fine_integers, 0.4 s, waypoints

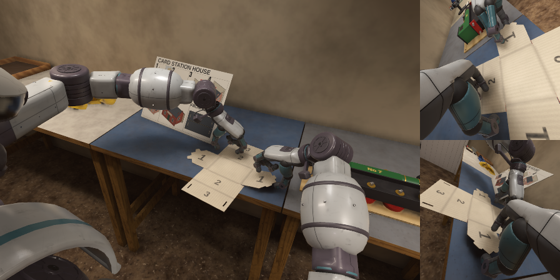R 766 -284 28, 6 19 -98, 30 93 20, 39, tips 22 17 145, 22 99 146, 8 54 93. L 847 -86 19, 11 13 -99, -32 94 9, 39, tips 22 -17 145, 22 -98 146, 8 -54 93. Base. Camera 103 -441 615, 71 42 -56, 52 -85 2
76591,-28359,2798,4717,30579,3123,3915,2169,1720,14469,2208,9920,14648,816,5431,9320,84697,-8580,1867,-4872,29701,1720,3937,2159,-1653,14521,2202,-9843,14645,842,-5417,9291,0,0,0

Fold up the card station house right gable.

76564,-25693,5392,3936,30739,3103,3895,2176,1784,14473,2170,9958,14648,819,5444,9308,84748,-8561,1077,-4863,29749,1970,4336,2121,-1688,14521,2108,-10639,14804,844,-5419,9303,7,1,-2
